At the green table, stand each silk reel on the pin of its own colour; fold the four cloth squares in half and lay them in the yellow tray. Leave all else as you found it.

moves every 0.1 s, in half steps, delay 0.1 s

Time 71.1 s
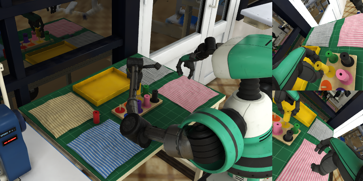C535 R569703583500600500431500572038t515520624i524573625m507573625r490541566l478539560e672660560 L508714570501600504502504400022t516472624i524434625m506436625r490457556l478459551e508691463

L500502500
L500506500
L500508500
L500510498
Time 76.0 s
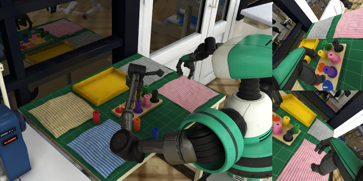C535 R569703582500600500431500572038t515520624i524573625m507573625r490541566l478539560e672660560 L508712547500600502509502400052t515487625i523419625m506419626r490460566l479461560e500696447

L500502419496494501500
L500500419496494501500
L500502421498494498500
L500508429498494498500e488498433
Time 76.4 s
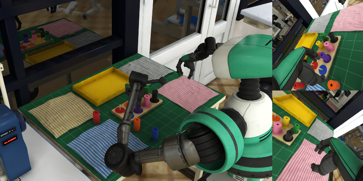C535 R569703583500600500431500572038t515520624i524573625m507573625r490541566l478539560e672660560 L508712530500600501514501401052t515487625i523419625m506419626r490460566l479461560e497699432

L499514441496496501500
L499524464
L499532482498498498500
L501528494
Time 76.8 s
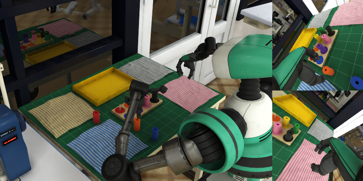C535 R569703582500600500431500572038t515520624i524573625m507573625r490541566l478539560e672660560 L508717519500600499517499401052t515487625i523419625m506419626r490460566l479461560e495700419

L500520498
L500510500
L500504500
hold
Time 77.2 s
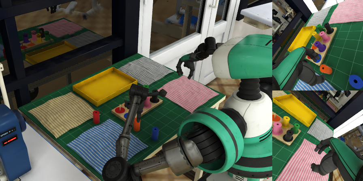C535 R569703582500600500431500572038t515520624i524573625m507573625r490541566l478539560e672660560 L508720519500600499517499401052t515487625i523419625m506419626r490460566l479461560e496701418

hold
L500504500
L500510500
L500520500
L500526498
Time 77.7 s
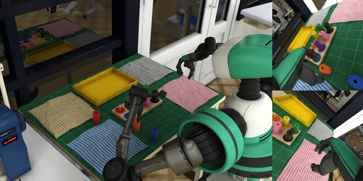C535 R569703583500600500431500572038t515520624i524573625m507573625r490541566l478539560e672660560 L508721519500600499517499401052t515487625i523419625m506419626r490460566l479461560e496701418

L498530498502502502500
L498530498
L500522500
L502514500
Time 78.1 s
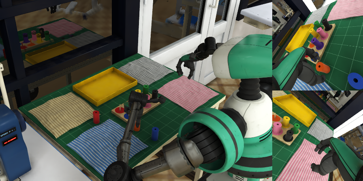C535 R569703582500600500431500572038t515520624i524573625m507573625r490541566l478539560e672660560 L508728519499600500516500401052t515487625i523419625m506419626r490460566l479461560e498703415

L500506500
L500502500
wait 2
Lt500493500i500505500m500506500
hold
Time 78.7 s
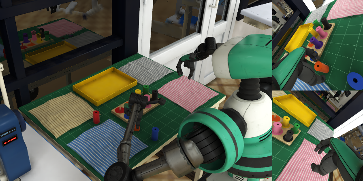C535 R569703583500600500431500572038t515520624i524573625m507573625r490541566l478539560e672660560 L508729519499600500516500401051t515486625i523420625m506420626r490460566l479461560e498704415

Lt500494500i500505500m500506500
Lt500495500i500505500m500506500
Lt499496500i500505500m500506500
Lt499496500i500505500m500506500
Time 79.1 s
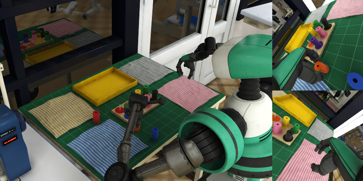C535 R569703583500600500431500572038t515520624i524573625m507573625r490541566l478539560e672660560 L508729519499600500516500401035t516478625i523427625m506428626r490460566l479461560e498704415

Lt500495500i500505500m500506500
Lt500495500i500505500m500506500
Lt500494500i500505500m500506500
Lt500499500i500505500m500501500
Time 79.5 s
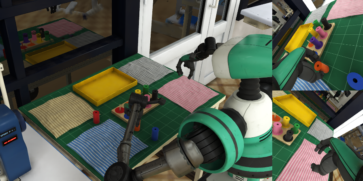C535 R569703583500600500431500572038t515520624i524573625m507573625r490541566l478539560e672660560 L508729519499600500516500401025t515474625i523433626m506435626r490460566l479461560e498704415

Lt500495498i500501499m500502498
Lt501490497i500502499m500504498r500500498l500500498
Lt501487497i499503499m500505498r500500497
Lt501491498r500500497l501500497
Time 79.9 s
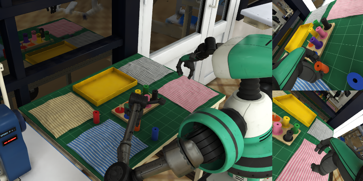C535 R569703583500600500431500572038t515520624i524573625m507573625r490541566l478539560e672660560 L508729519499600500516500401024t515473624i524433625m507436625r490460566l479461559e498704415

Lr500500497
Li500505499r500500497l501499497
Lt500491498r500500497
Lr500500497l500500498
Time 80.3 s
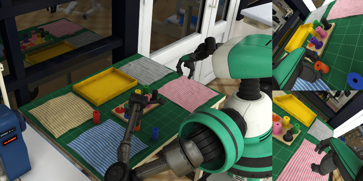C535 R569703583500600500431500572038t515520624i524573625m507573625r490541566l478539560e672660560 L508729519499600500516500401023t516473624i524433625m507436626r490460561l479460555e498704415

Lr500500497l500500498
L500496500t500490498m499506498l500500498
L500488500r500499498l500499498
L500474500
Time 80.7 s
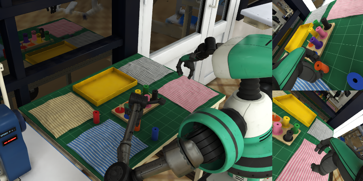C535 R569703583500600500431500572038t515520624i524573625m507573625r490541566l478539560e672660560 L508729519499600500516500401023t515473624i524433625m506436625r490460559l479460553e498704415

L500462498t501489497r500499499l500499499
L502450500i499505498r499499499l500499499
L500438500
L499432504i499506498r500499499
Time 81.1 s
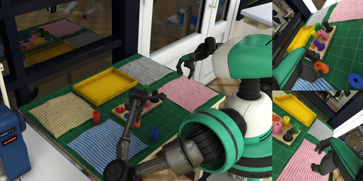C535 R569703582500600500431500572038t515520624i524573625m507573625r490541566l478539560e672660560 L508721519499600500516500401022t515472624i524433625m506436625r490459557l478459551e496702417

L497436508i499506499r500498499
L494450525500502500500t501489497
L489472546500506500500
L483488563500506500500
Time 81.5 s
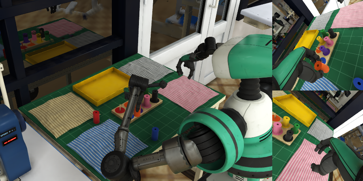C535 R569703582500600500431500572038t515520624i524573625m507573625r490541566l478539560e672660560 L507708521500600500516500401022t515472624i524433625m506436625r490457556l478459551e494698424

L482496571502506500500
L483500573504508499500
L482500571504508499500
L480500572502506500500
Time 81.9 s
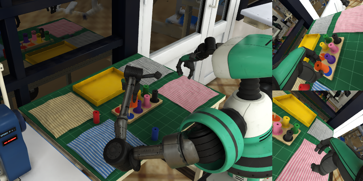C535 R569703583500600500431500572038t515520624i524573625m507573625r490541566l478539560e672660560 L503707538501600501509501400022t515472624i524433625m506436625r490457556l478459551e496695440

L481500574502506500500
L482502571504506499500
L483508563504506501500
L487516548502504502500
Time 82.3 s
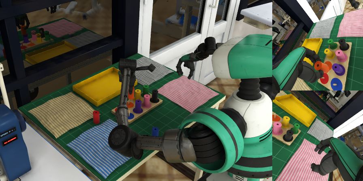C535 R569703583500600500431500572038t515520624i524573625m507573625r490541566l478539560e671660560 L499707551502600501505501400022t515472624i524433625m506436625r490457556l478459551e499692450

L494526527
L498528512502502500500
L499524504
L498516500
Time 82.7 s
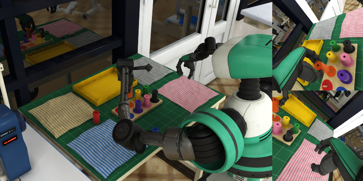C535 R569703583500600500431500572038t515520624i524573625m507573625r490541566l478539560e672660560 L498712559501600502503502400022t515472624i524433625m506436625r490457556l478459551e502691455

hold
hold
hold
hold
L502498500500498502500
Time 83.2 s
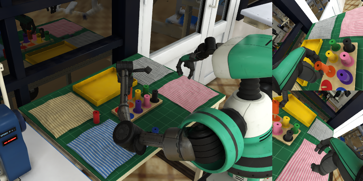C535 R569703583500600500431500572038t515520624i524573625m507573625r490541566l478539560e672660560 L497714559501600502502502400022t515472624i524433625m506436625r490457556l478459551e502693454

L502498500501498504500
L502500498
L502504498t500489497i498507498m501506498
L500506500
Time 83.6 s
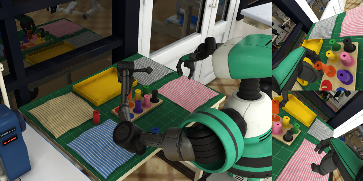C535 R569703583500600500431500572038t515520624i524573625m507573625r490541566l478539560e672660560 L498714559500600503503503400022t515472624i524433625m506436625r490457556l478459551e502693454

L500508500
L500510500
L500512500
L500514500
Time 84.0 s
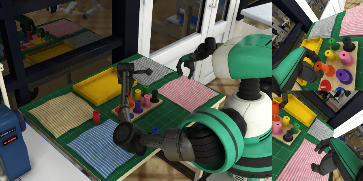C535 R569703583500600500431500572038t515520624i524573625m507573625r490541566l478539560e672660560 L497716559500600503503503400023t515473624i523434625m507436625r490457556l478459551e503694454

L500514500
L500516498
L500520498
L500520500
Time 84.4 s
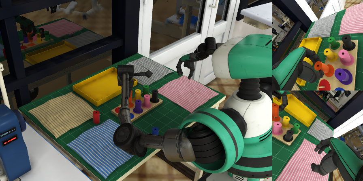C535 R569703583500600500431500572038t515520624i524573625m507573625r490541566l478539560e672660560 L497720559500600502503503400023t515473624i523434625m507436625r490457556l478459551e503695453

L500518500
L502514500
L502512498
L500510500
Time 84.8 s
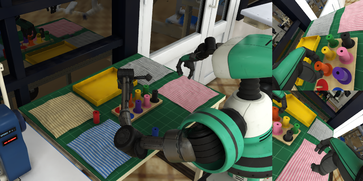C535 R569703583500600500431500572038t515520624i524573625m507573625r490541566l478539560e672660560 L497723559499600503503503400023t515473624i523434625m507436625r490457556l478459551e503697452

L500506500
L500502500
hold
hold
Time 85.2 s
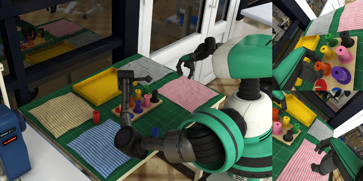C535 R569703583500600500431500572038t515520624i524573625m507573625r490541566l478539560e672660560 L497725559500600502503502400023t515473624i523434625m507436625r490457556l478459551e504697452

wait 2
Lt500494499i500503499m500503499
Lt501500500i500501500m500501500
Lt500501500i500499500m500499500
Lt500501500i500498500m500498500
Lt500502500i500497500m500497500
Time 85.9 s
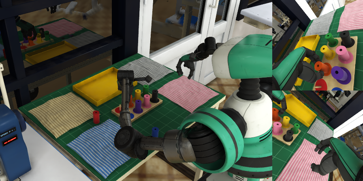C535 R569703583500600500431500572038t515520624i524573625m507573625r490541566l478539560e672660560 L497725559500600503503503400025t516475625i524433625m507436626r490457556l478459551e504697452

Lt500502500i500497500m500497500
Lt500506500i500494500m500492500r500501504l500500502
Li500496500l500501503
Lt500503500r500502507l501502506
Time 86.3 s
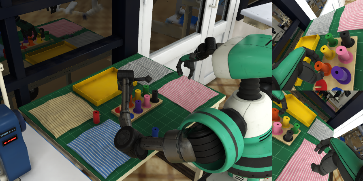C535 R569703583500600500431500572038t515520624i524573625m507573625r490541566l478539560e672660560 L497725559500600503503503400035t515479625i524427625m507429626r490458558l478459552e504697452

hold
Lr500499503l500500503
Lm499500500r500500502l500500502
Ll500500502
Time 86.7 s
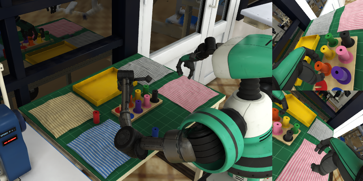C535 R569703583500600500431500572038t515520624i524573625m507573625r490541566l478539560e672660560 L497725559500600503503503400039t515480625i524426625m506426626r490459565l478460558e504697452

hold
Lr500501501
L500496500t500505500i500494500m500495500
L500488500t500506500i500493500m500494500
L500474500
L502460498i500498500e490480503
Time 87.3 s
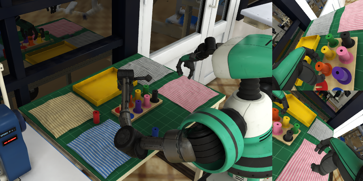C535 R569703583500600500431500572038t515520624i524573625m507573625r490541566l478539560e672660560 L497723559499600503503503400049t515485625i524421625m506421626r490460566l478460559e504697452

L497454494
L486450490
L470460478498498500500
L452478463498494500500
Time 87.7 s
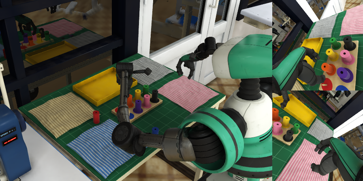C535 R569703583500600500431500572038t515520624i524573625m507573625r490541566l478539560e672660560 L496713557499600503503503400051t515486625i524420625m506420626r490460566l478460559e501693453

L438496451498494500500
L434500447498494498500
L434500447498494498500
L434500449498492500500
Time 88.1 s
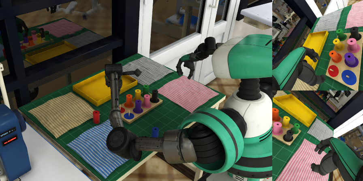C535 R569703582500600500431500572038t515520624i524573625m507573625r490541566l478539560e672660560 L482712547500600501508501400051t515486625i524420625m506420626r490460566l478460559e497692445

L434502449498492500500
L434502449498494500500
L438502451498494500500
L443508456498494500500
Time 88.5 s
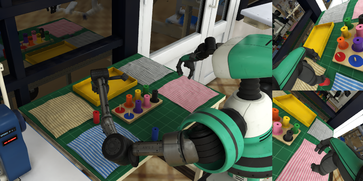C535 R569703583500600500431500572038t515520624i524573625m507573625r490541566l478539560e672660560 L467712534500600500514500401051t515486625i524420625m506420626r490460566l478460559e493692435

L457516466498496500500
L477528481e495502481
L491532493500498500500
L497526496
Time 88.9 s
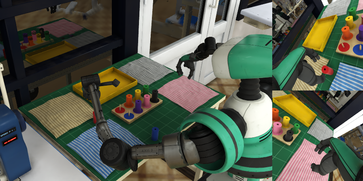C535 R569703582500600500431500572038t515520624i524573625m507573625r490541566l478539560e672660560 L461718529500600499516499401051t515486625i524420625m506420626r490460566l478460559e493692431

R500498500 L500514498
L502506500
hold
hold
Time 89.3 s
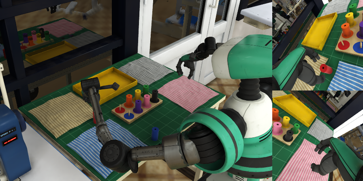C535 R569703583500600500431500572038t515520624i524573625m507573625r490541566l478539560e671660560 L461720529500600499516499401051t515486625i524420625m506420626r490460566l478460559e493693431

hold
L500504500
L500510500
L500518498
L500524498
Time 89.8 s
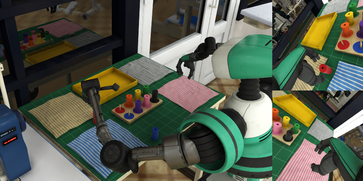C535 R569703583500600500431500572038t515520624i524573625m507573625r490541566l478539560e671660560 L461722529500600499516499401051t515486625i524420625m506420626r490460566l478460559e493694430

L500528498
L502528500
L502520500
L500514500
